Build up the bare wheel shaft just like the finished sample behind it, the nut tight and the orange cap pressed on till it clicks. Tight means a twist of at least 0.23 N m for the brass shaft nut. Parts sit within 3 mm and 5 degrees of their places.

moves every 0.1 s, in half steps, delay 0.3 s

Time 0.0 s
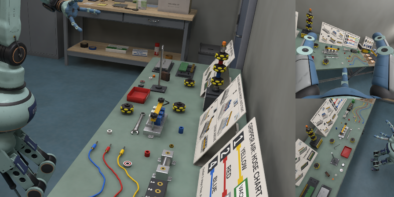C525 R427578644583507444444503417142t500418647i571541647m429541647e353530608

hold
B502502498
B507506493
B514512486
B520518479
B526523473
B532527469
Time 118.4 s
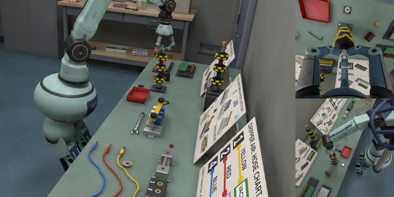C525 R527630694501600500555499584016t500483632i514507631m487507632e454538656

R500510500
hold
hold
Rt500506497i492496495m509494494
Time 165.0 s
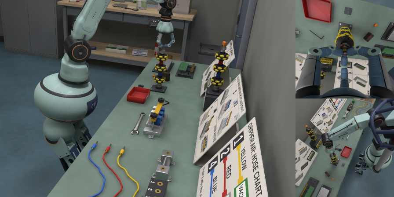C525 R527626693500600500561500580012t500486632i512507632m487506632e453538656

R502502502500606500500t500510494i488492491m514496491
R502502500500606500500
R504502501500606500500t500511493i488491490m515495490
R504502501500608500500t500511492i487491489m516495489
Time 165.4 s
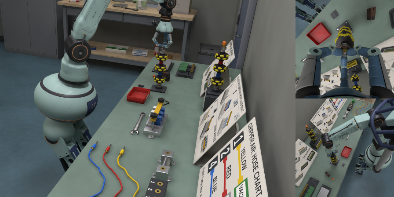C525 R527626693500600499599500512011t500486632i512507632m487505632e453538656

R504502501500606498500
R502502500498604500500t500512492i486490488m517494488
R502502500498604500500t500512491i485489487m518494487
R504502501500606500500
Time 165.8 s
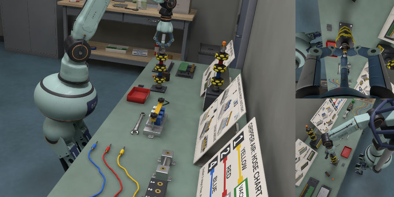C525 R527626693500600500577500436011t500487632i512507632m487505632e453538656

R502502500500606500500t500513491i484488486m519493486
R502502500500604500500t500514490i484488485m520493485
R502502500498606500500
R502502500498598500500
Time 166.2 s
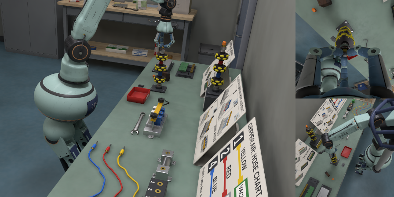C525 R527626693500600500507500400011t500487632i512508632m487506632e453538656

R502502500500562500500
hold
hold
R502502500500500500500
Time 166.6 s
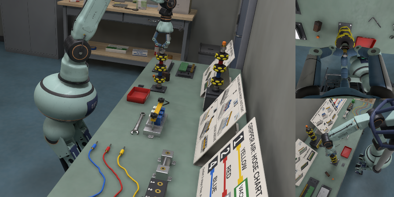C525 R527626694500600500435500424011t500487632i512508632m487506632e453538656

hold
Rt500510493i487490489m516494489
R502500500t500504498i495496497m506498497
R502498500500492500500t500499500i501500500m499500500
R502498500500454500500t500497500i503502500m497502500
R502500500500414500500t500494500i505503500m495503500
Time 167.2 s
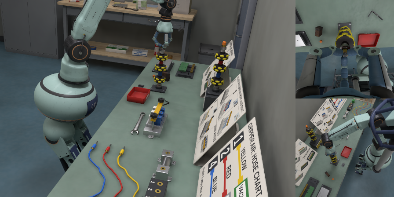C525 R527626694500600500428500430011t500487632i512508632m487506632e453538656

R500500500500398500500t500494500i505502500m495504500
R500500500500396500500m497503500
R500500500502394500500m499501500
R500500500502394500500
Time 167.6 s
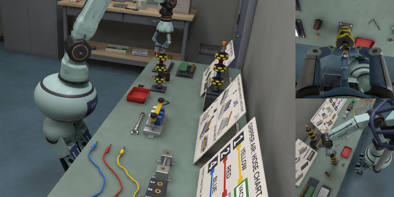C525 R528626694500600500456500410017t500484632i514509632m485507632e454538656

R500500500500394498500
R500500500500394500500
R500500500500396500500
R500500500502394500500
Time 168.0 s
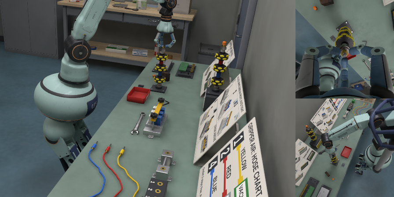C525 R527626694500600500533500406024t500480632i517510632m482510633e454538656

R500500500502394500500
R500500500500396500500
R500500500500394500500
R500500500500396500500
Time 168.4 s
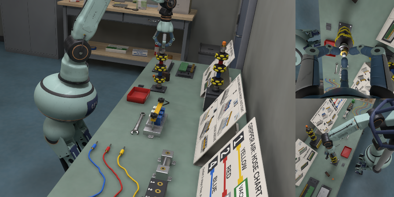C525 R528626694500600500591500459024t500480632i517510632m482510633e453538656

R500500500500394500500
R500500500500394500500
R500500500500394500500
R500500500500396500500
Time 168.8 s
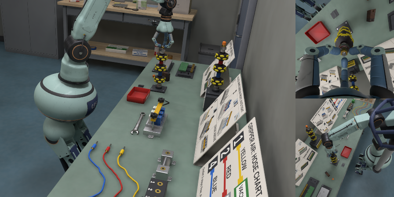C525 R528626694500600500593500537024t500480632i517510632m482510633e453538656

R500500500500396500500
R500500500500392500500
R500500500500396500500
R500500500500396500500
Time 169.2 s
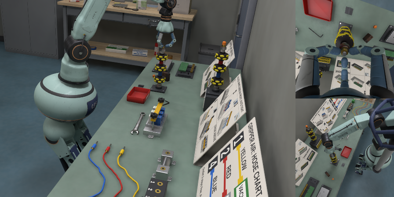C525 R527626694500600500538500592024t500480632i517510632m482510633e453538656

R500500500500394500500
R500500500500394500500
R500500500500396500500
R500500500500404500500
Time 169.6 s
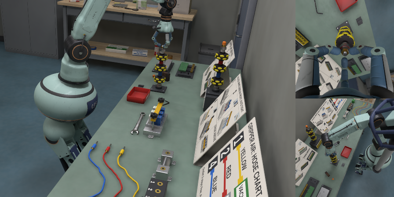C525 R527626693500600500459500591024t500480632i517510632m482510633e453538656

R500500500502438500500
hold
R500500500500498500500
hold
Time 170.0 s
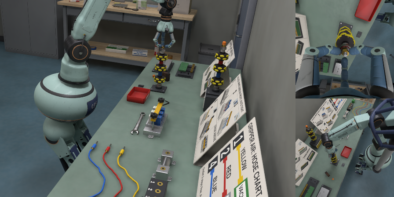C525 R528626693500600500407500536024t500480632i517510632m482510633e453538656

Rt500505500i496498500m505498500
R500502500
Ri496498500
R500502500t500504500i496497500m504498500
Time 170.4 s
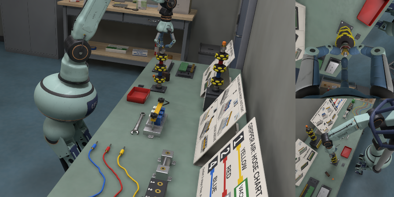C525 R527626694500600500404500527024t500480632i517510632m482510633e454538656

Ri500499500m504497500
Rt500504501i501500500m504497500
R500502500500506500500t500501498i495497497m504498497
R500502500500544500500t500502498m504498496
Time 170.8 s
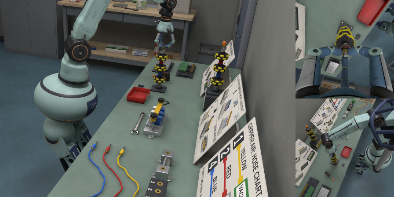C525 R527626694500600500404500527014t500486632i513508633m487508633e454538656

R500502500500586500500
R500502500498604500500
R500502500498606500500
R500502500500606500500
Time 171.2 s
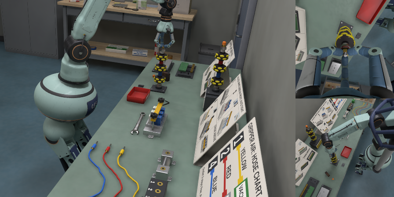C525 R527626694500600500408500540012t500487632i514507632m489507632e453538656

R500502500500606500500
R500502502500604500500
R500502502500606500500
R502502502500606500500
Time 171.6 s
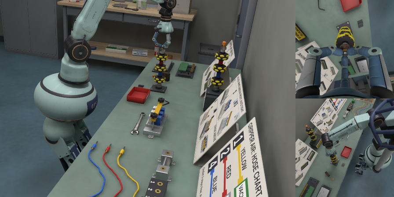C525 R527626693501600500465500594012t500487632i513507632m488507632e453538656

R502502502500606500500
R502502502500606500500
R502502502500606500500
R502502502500606500500
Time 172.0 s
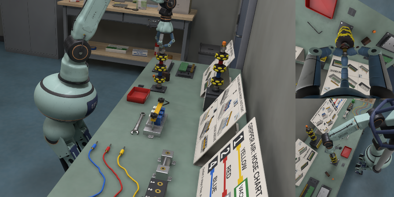C525 R527626693501600500543500590012t500486632i513507632m488506632e453538656

R502502502500604500500t500503498i496499498m503499499
R502504502500606500500
R502504502500606500500
R502504502500606500500
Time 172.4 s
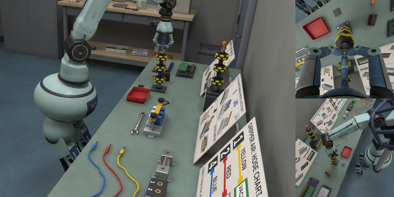C525 R527626693500600500595500532012t500486632i512507632m488506632e453538656

R502504500500606500500
R502504500500606500500t500504497i496498497m505498497
R502504502500606500500
R502502502500606500500t500505497i494497497m507497497
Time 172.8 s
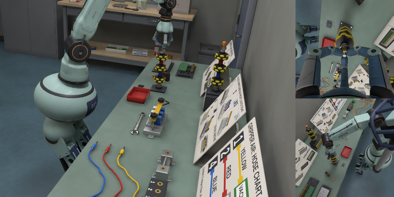C525 R527626693500600500589500454011t500486632i512507632m488506632e453538656

R502502500500606500500i494496496m507496496
R502502500498604500500t500506496i493495495m508496495
R502504500498604500500m509495495
R502504500500608500500t500507495i492494494m510495494
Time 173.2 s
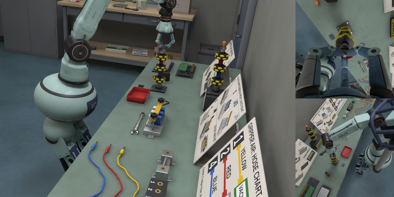C525 R527626693500600500527500404011t500486632i512507632m488507632e453538656

R502502500500600500500m510494493
R502502500500562500500t500508495i490494493m511494493
hold
Rt500509494i489493492m512493492
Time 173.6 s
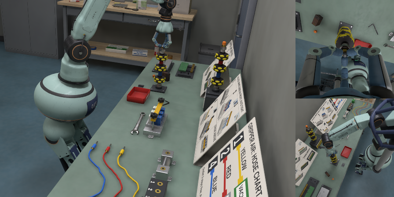C525 R527626693500600500450500414011t500487631i512507632m488507632e453538656

Ri489492491m513492490
Rt500507495i491494493m510494493
Rt500502498i497498498m504498498
R502500500500492500500t500499500i501501500m499500500
R502500500500456500500t500497500i503502500m497502500
R502500500500416500500t500494500i505503500m495503500
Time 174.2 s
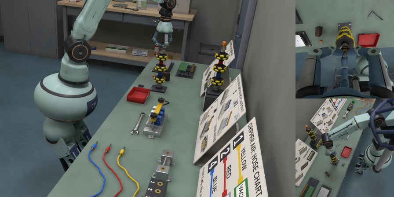C525 R527626693500600500428500431011t500487632i512507632m488507632e453538656

R500500500500396500500i504502500
R500500500500394500500
R500500500500394500500t500499501
R500500500502394500500t500499501i501500500
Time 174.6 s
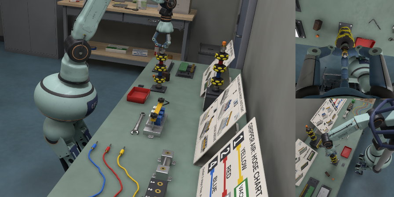C525 R527626694500600500454500411017t500484632i514509632m485508632e454538656

R500500500502394500500i501500501
R500500500500394500500
R500500500500394500500
R500500500500396500500
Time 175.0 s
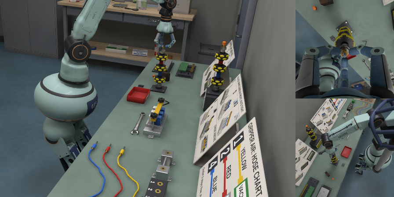C525 R527626694500600500533500406023t500480632i516510632m483510632e454538656

R500500500502394500500
R500500500502394500500
R500500500500394500500
R500500500500394500500
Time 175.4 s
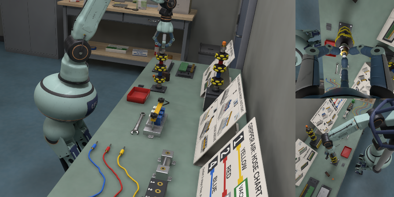C525 R527626693500600500591500458024t500480632i517510633m483510632e453538656

R500500500500394500500
R500500500500394500500
R500500500500394500500
R500500500500394500500
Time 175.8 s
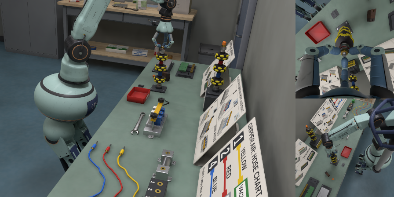C525 R527626694500600500593500537024t500480632i517510633m483510632e453538656

R500500500500394500500
R500500500500394500500
R500500500500394500500
R500500500500394500500
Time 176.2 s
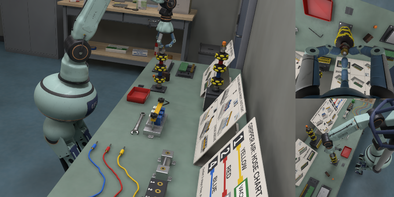C525 R527626693500600500538500593024t500480632i517510633m483510632e453538656

R500500500500394500500
R500500500500396500500
R500500500500394500500
R500500500500402500500
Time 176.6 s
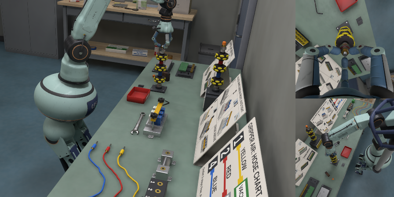C525 R527626693500600500459500591024t500480632i517510633m483510632e453538656

R500500500500438500500
hold
hold
R500500500502500500500
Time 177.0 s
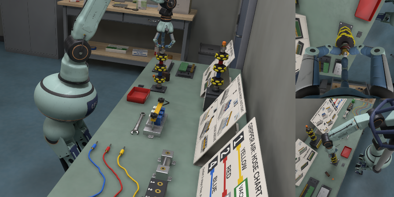C525 R527626693500600500407500536024t500480632i517510633m483510632e453538656

hold
R500500500500500500500
Rt500505500i496497500m504498500
R500502500
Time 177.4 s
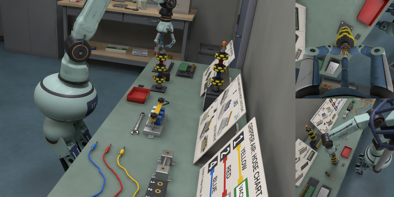C525 R527626694500600500404500527024t500480632i517510633m483510632e453538656

Rt500505500i495497499m504498500
R500502500t500504500i495497499m504498500
Rt500504500i499500500m504498500
Rt500499500i499500500m501500500
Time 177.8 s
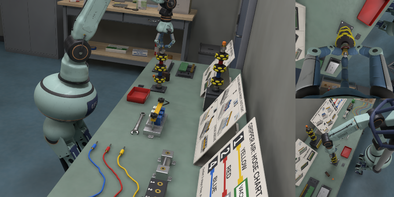C525 R527626694500600500404500527016t500484632i514508633m486508632e453538656

R500502500500508500500t500502498i495497497m504498497
R500502500500544500500i494497496
R500502500500584500500t500503498i494497496m504497497
R502502500500602500500
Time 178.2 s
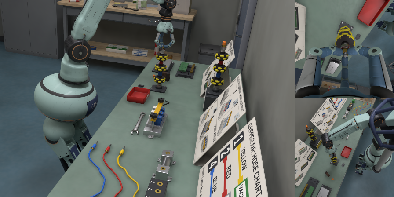C525 R527626693500600500404500528013t500486633i514508633m488507633e453538656

R502502500500606500500i494497497
R502502502498606502500
R502502502500606502500
R502502502500606500500
